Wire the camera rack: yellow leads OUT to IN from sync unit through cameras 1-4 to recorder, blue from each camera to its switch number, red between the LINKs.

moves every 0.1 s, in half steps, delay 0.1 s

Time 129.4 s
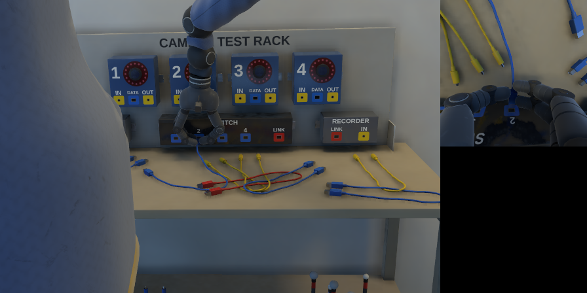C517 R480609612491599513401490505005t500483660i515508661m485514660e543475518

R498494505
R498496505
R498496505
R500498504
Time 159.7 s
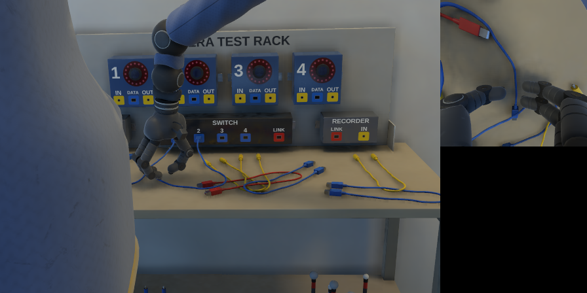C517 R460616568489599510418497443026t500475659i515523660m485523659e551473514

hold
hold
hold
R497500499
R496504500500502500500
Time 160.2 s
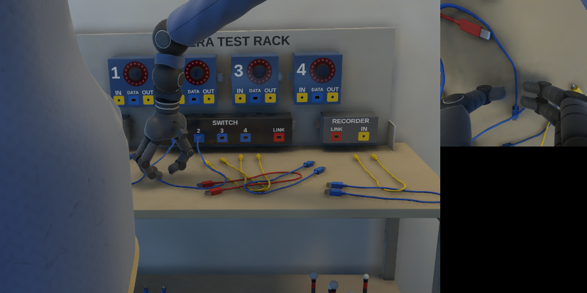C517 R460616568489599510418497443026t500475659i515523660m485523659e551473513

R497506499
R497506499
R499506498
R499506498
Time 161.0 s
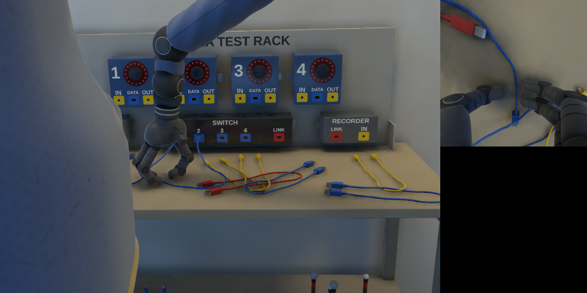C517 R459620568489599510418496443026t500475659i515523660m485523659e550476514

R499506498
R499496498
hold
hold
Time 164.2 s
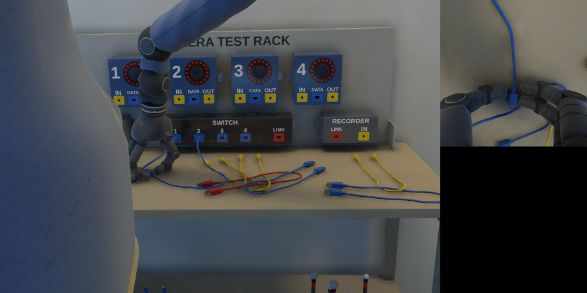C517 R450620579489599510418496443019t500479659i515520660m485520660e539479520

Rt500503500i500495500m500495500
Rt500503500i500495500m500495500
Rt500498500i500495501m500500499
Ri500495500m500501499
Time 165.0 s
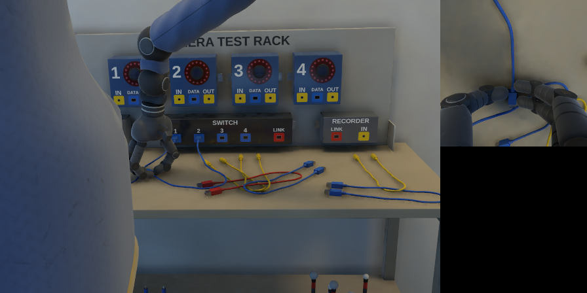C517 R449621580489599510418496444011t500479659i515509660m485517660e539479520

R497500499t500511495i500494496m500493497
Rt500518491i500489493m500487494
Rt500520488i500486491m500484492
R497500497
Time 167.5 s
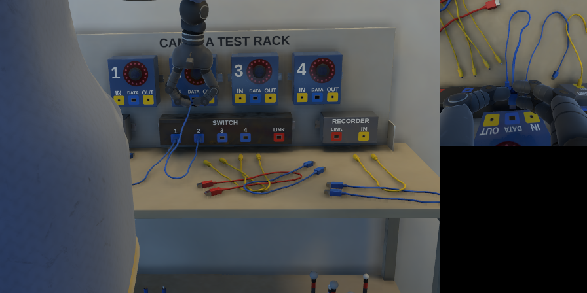C517 R477579607491599513401490510006t500483658i515508659m485515659e549461513

hold
R498496501
hold
hold
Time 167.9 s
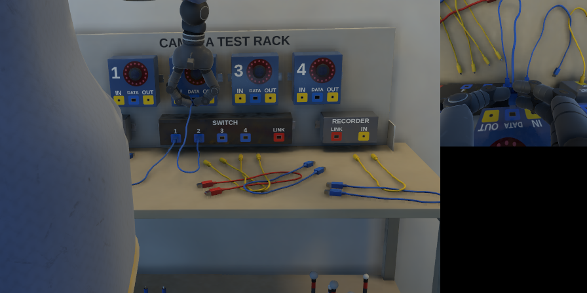C517 R477580610492599514401490509006t500483658i515507659m485515659e547461514

hold
R498496505
R498494511502498499500
R499494513502496499500
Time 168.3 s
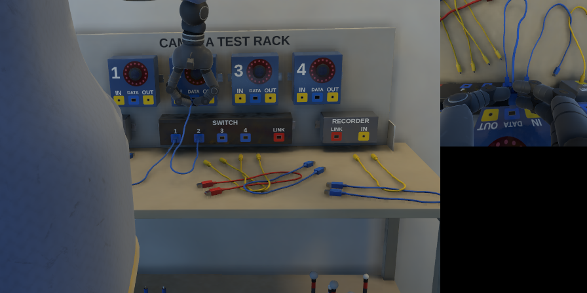C517 R477579611492599514401490509006t500483658i515507659m485515659e547461514

R499494513500496500500
R500496511
R498496507
R500496504
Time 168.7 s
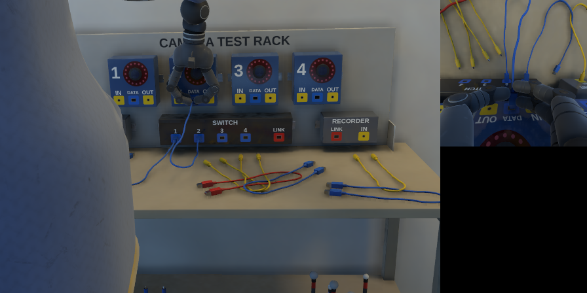C517 R477579614491599514401490507006t500483658i515507659m485515659e545461515

R500494504
R499496509
R500496511
hold
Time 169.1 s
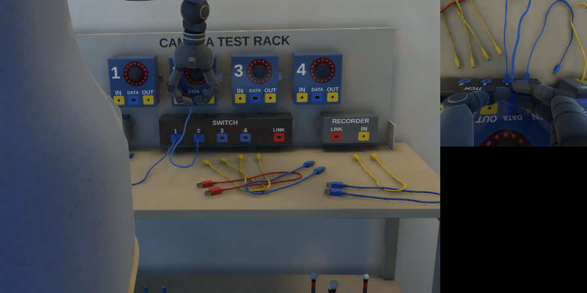C517 R478579614491599514401490507006t500483658i515507659m485515659e544462516

R497496510
hold
hold
hold
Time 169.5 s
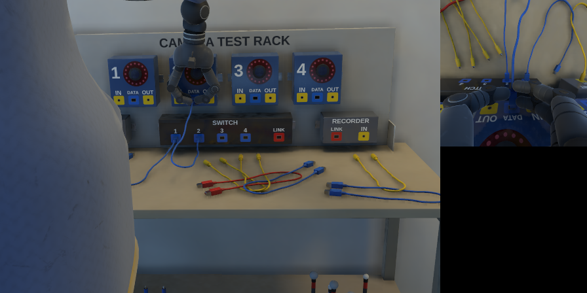C517 R478579614491599514401490507006t500483658i515507659m485515659e544462516

hold
hold
R498494505503502501500
R497494499504504500500
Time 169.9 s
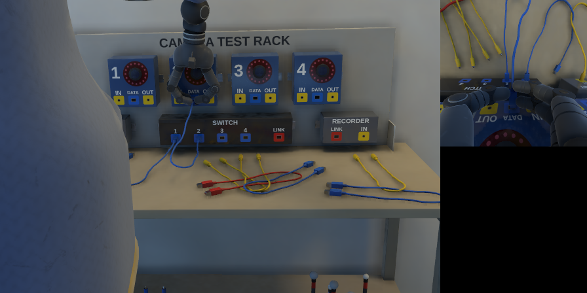C517 R478579614491599514401490507006t500482658i515507659m485515659e544462516

R500494494504506500500
R499494492503506501500
R498494494
R497494499500502500500
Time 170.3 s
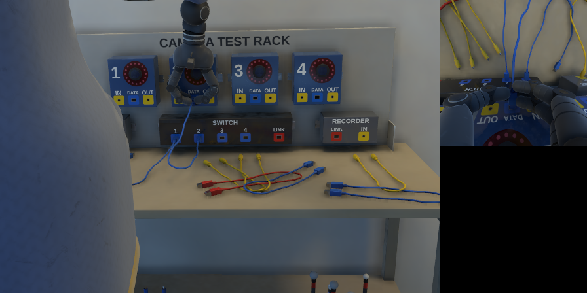C517 R477579614491598517401489510006t500483658i515507659m485515659e547462514

R497494503
R498496505
R500498504
R500498504t500520487i500484490m500485492
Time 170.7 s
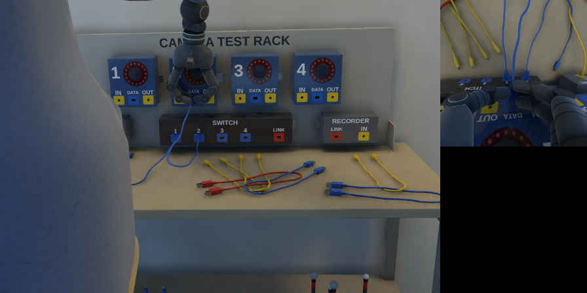C517 R477579615491598517401489511006t500483659i515508660m485514659e546462515

hold
hold
hold
R501498504
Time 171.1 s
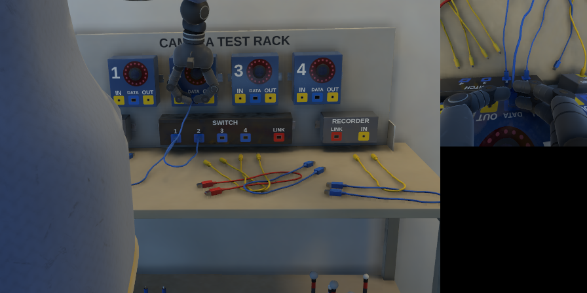C517 R477579615491598517401489511006t500483659i515508660m485514659e546462515

R501498508
R501498508
R500498511
R501498513
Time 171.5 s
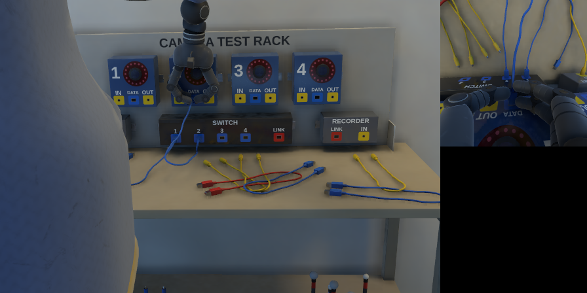C517 R477579616491598517401489511006t500483659i515508660m485514659e545463515

R501498514
R501498514
R501498519
hold
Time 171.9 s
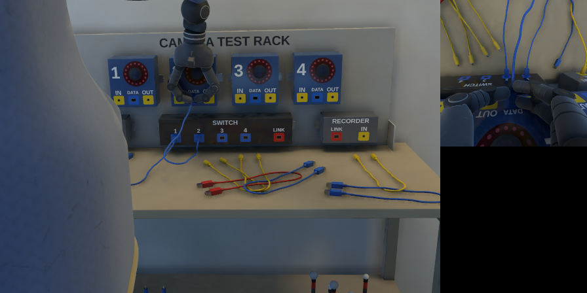C517 R478579617491598517401489510006t500483659i515507660m485514659e544463516

hold
hold
R500496511
R500496504
R499498498
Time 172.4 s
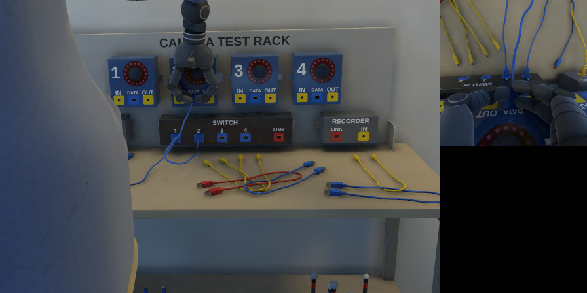C517 R478579617491598517401489510006t500483659i515507660m485514659e544463516

R500498494e500500500
R497496493e498500501
Re496502501
hold
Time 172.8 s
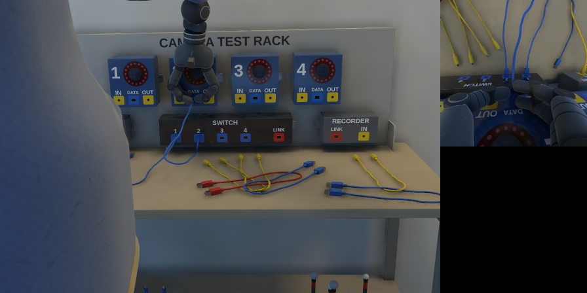C517 R478579617491598517401489510006t500483659i515507660m485514659e545462515

R498498494
R499494496500500500500
hold
hold
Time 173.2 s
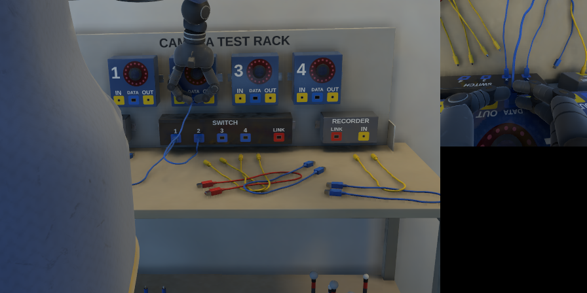C517 R478579617491598517401489510006t500483659i515507660m485514659e545462515

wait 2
Rt500516490i500489493m500488494
Rt500505496i500502497m500499498
Rt500494500i500514500m500507500
Rt500492501i500516501m500509501
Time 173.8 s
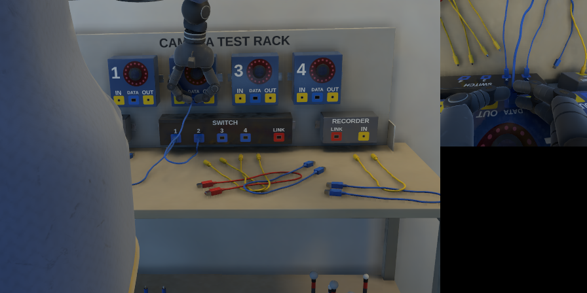C517 R478579617491598517401489510007t500482659i515509659m485515659e545462515

Rt500491501i500514502m500510502
R497498497t500496500i500506501m500505501
Rm500501500
Rt500501499
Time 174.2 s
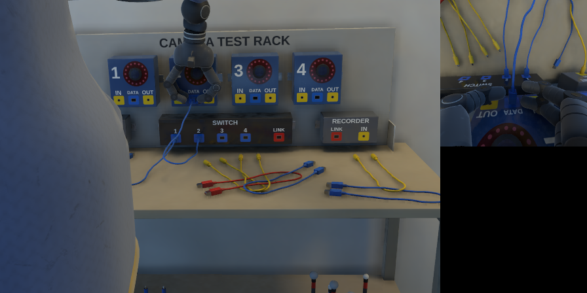C517 R478579617491598517401489510027t500474659i515524660m485524660e545462515

R499496498
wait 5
R497496499
hold
hold
R500476485t500497500i500502500m500503500
R501456465t500496500i500504500m500504500
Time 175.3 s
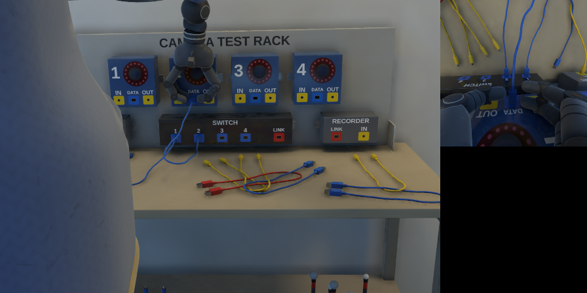C517 R478579617491598517401489510026t500475658i515524660m485523660e545462515

R497454432
R488470404e546488469
R457480407e523488482
R423488429e488494507
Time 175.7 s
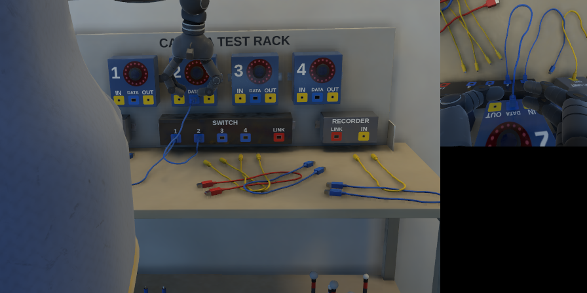C517 R477571604491598518401489511034t500471658i515527660m485527660e554458509

R394494466496498500500e448500533
R384496494e422504548
R379498509496498501500e414504549
R382500512499496503500e412504545
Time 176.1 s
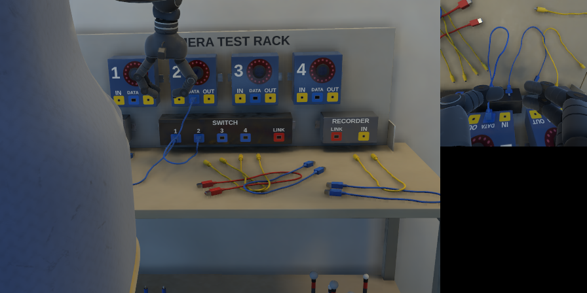C517 R458570596491598517401490510034t500471659i515527660m485527660e546456514

R389510518498496501500
R398528525498498501500
R419556536499498503500
R448584544501496502500
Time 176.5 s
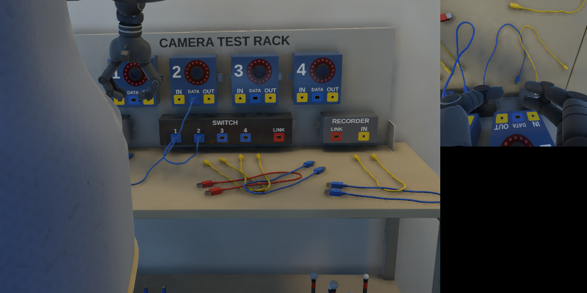C517 R434573600490599514401489508034t500471658i515528660m485527660e526458523

R480598547501496502500e446566526
R497602546e454566520
R504598543501498502500
R504592537
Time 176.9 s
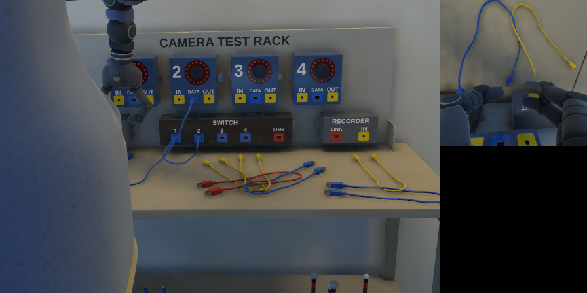C517 R427593610489599513401488506034t500471658i515528660m485527660e513471529

R503572531
R502548521
R502522512
hold
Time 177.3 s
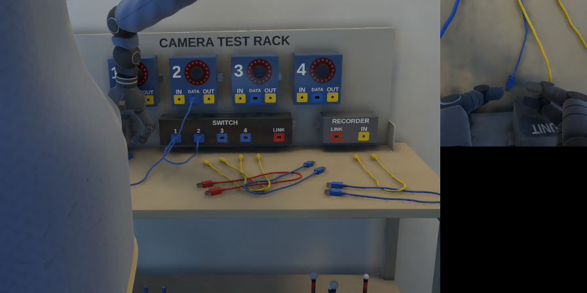C517 R427609617488599512401488505034t500471658i515528660m485527660e506482531

hold
hold
R499498498
R499502496
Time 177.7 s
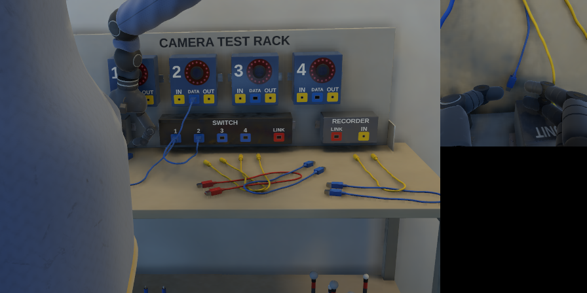C517 R428610617488598513401487505034t500471658i515528660m485527660e507483531

R498506494
R498508494
R498506494
R497506493
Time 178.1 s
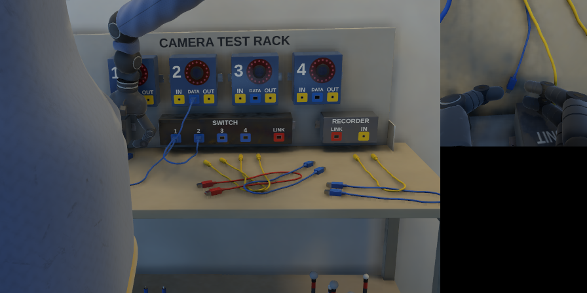C517 R428612617488598513401488505034t500471658i515528660m485527660e507484531

R497506493
R498508494
R496508495
R496508495
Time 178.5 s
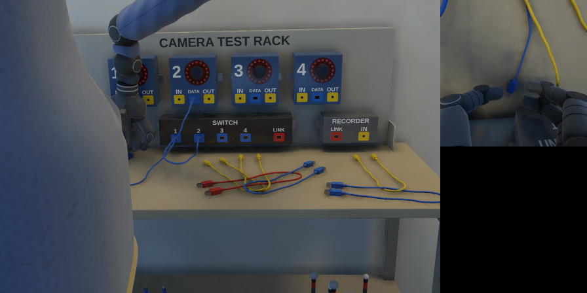C517 R427614616488598513401488505034t500471658i515528660m485527660e507485531

R498506494e489504504
R499508492e491504504
R497508493e491512504
R498506494
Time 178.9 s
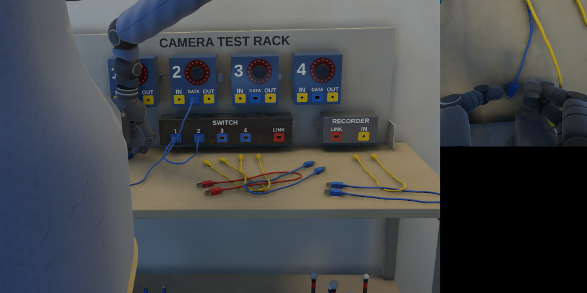C517 R427616615488598513401488505034t500471658i515528660m485527660e506485531

R499506498
R499508498
R497508499
R497506497
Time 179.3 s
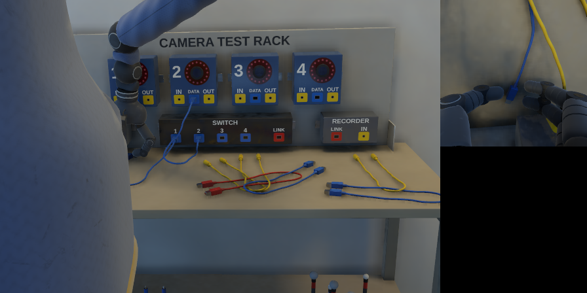C517 R427618615488598513401487505034t500471658i515528660m485527660e506487531

R499506496
R499506498
R500506500
R499496498
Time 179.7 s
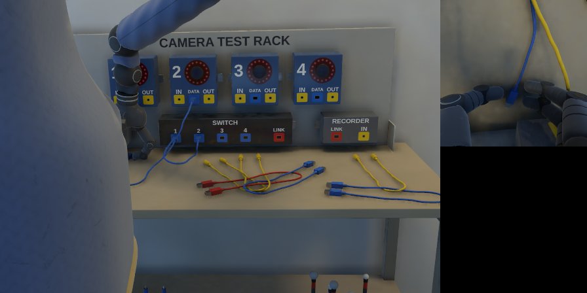C517 R427620615488598513401488505034t500471658i515528660m485527660e506488531

R497496499
R497496499
hold
hold
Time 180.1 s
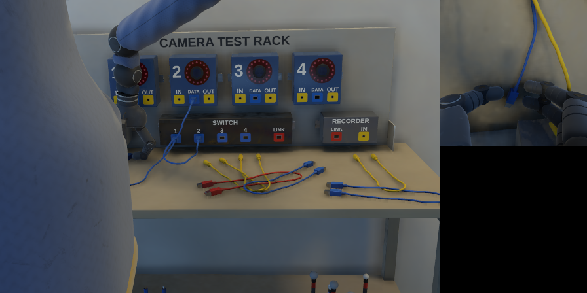C517 R427620615488598513401488505034t500471658i515528660m485527660e506488531

hold
Rt500504501i500498500m500498500
Rt500507500i500495499m500495500
Rt500506500i500495500
R497498499i500495500m500495500
Rt500502500i500495500m500495500
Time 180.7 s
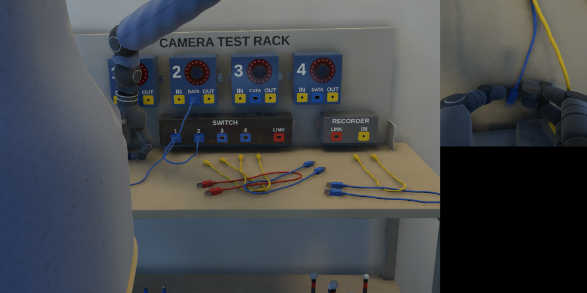C517 R427620615488598513401488505025t500477658i515524660m485524660e506488531

Ri500495500m500495500
Rt500502500i500495500m500495500
Rt500503500i500495500m500495500
Rt500504500i500495500m500495500
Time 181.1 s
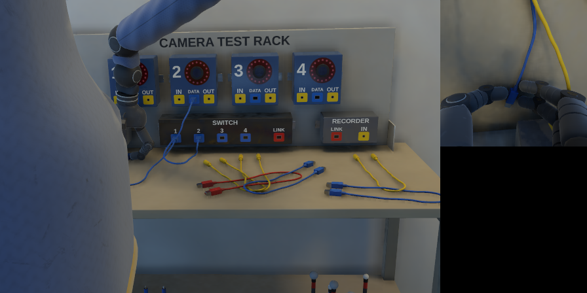C517 R427621615488598513401488505017t500479659i515518660m485518660e506489531

Rt500504500i500495500m500495500
Rt500504500i500495500m500495500
R499498498t500499500i500494500m500500499
R499502498t500501499i500498499m500498499
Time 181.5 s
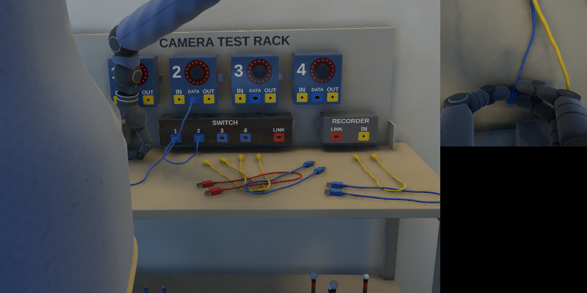C517 R427620615488598513401487505010t500482659i515514661m485514661e506488531

R497504499t500509495i500493496m500492496
Rt500516491i500488493m500487494
Rt500520488i500485491m500484491
R497504499
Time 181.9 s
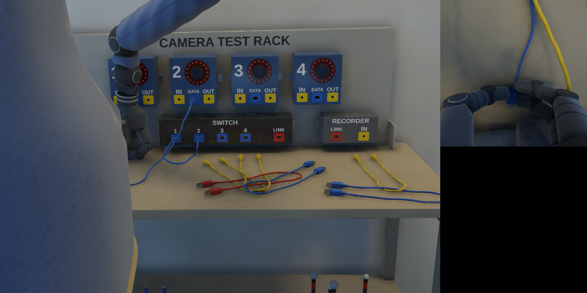C517 R427621615488598513401488505008t500482659i515511660m485513660e505489531

R497504499500498500500m500484492
Rt500520488
hold
Ri500486492
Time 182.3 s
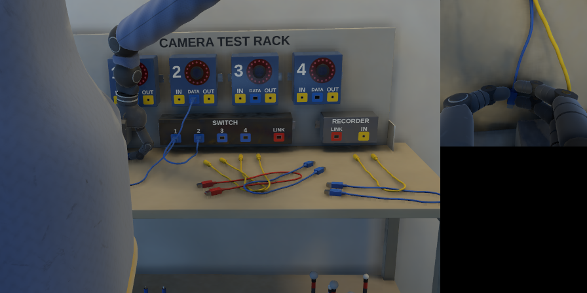C517 R427621615489598513401488505007t500482659i515510659m485513660e505489531

hold
hold
R498478494500500500500
R497458488
R499434464t500520487i500486492m500482491
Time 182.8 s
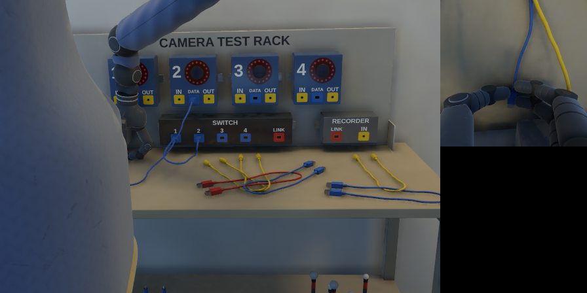C517 R427620615489599513401488505006t500483659i515510659m485513660e506488531

R501422435
R505410429499494498500e551444487
R508406437499490496500e540438487
R509400458499486496500e527432487
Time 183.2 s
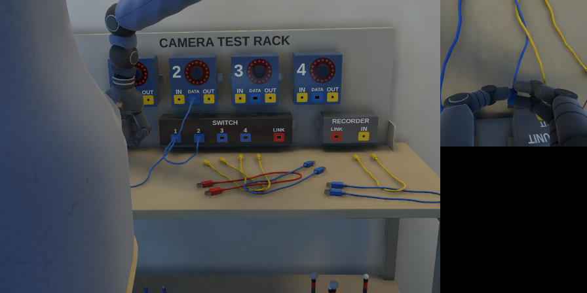C517 R428604605489598514401488503006t500483660i515510659m485513661e516478529

R512400476498482494500e516432487
R515402505499488496500
R517416528
R511456545
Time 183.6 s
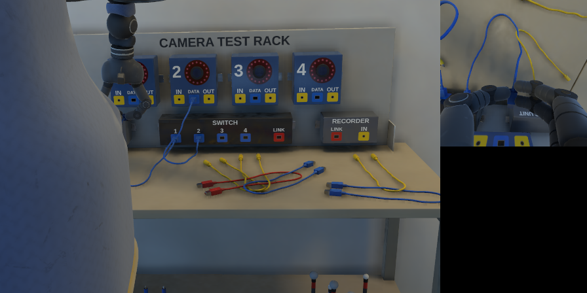C517 R430584600490599513401491493006t500483660i515510660m485513661e521463526

R504496548
R500510543499498498500
R499502530
R499496513502500499500
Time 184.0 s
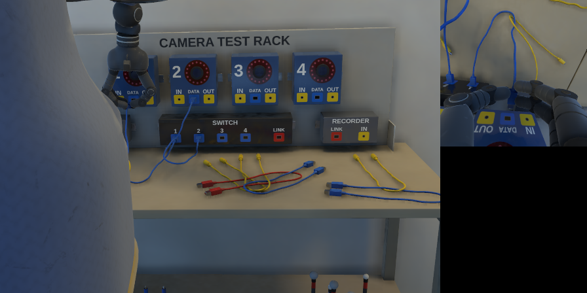C517 R432580610490599512401491493006t500483660i515510660m485513661e517462527

hold
hold
hold
hold
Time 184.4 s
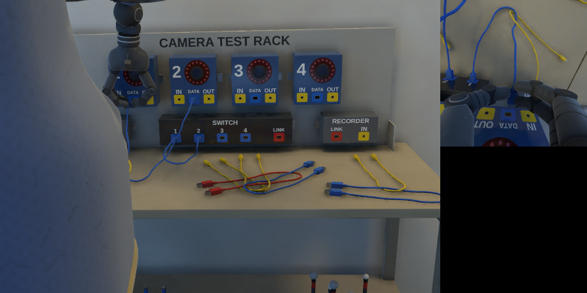C517 R433580612490599512401491493006t500483660i515510660m485513661e516462527

hold
hold
R497496499
R500494504500502500500
